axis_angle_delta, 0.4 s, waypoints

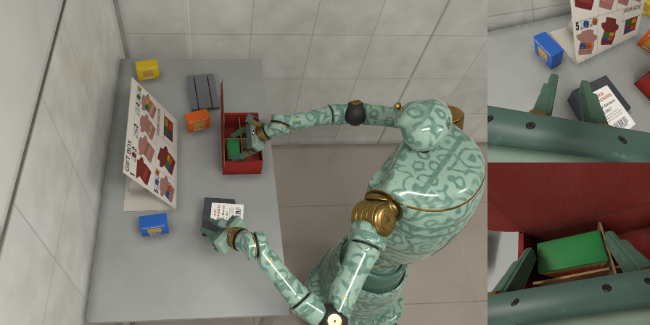R 654 176 938, 56 52 -64, 69 -73 1, 99. L 462 529 1044, 85 2 -53, 2 -100 0, 31. Base. Camera 16 994 2352, 33 -46 -83, -76 -65 5

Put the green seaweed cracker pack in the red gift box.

right position: -0.1 -0.1 3.6; rotation: 0.27 0.94 -0.20 0.5
left position: 0.0 0.0 0.0
base: 0.0 0.0 0.0
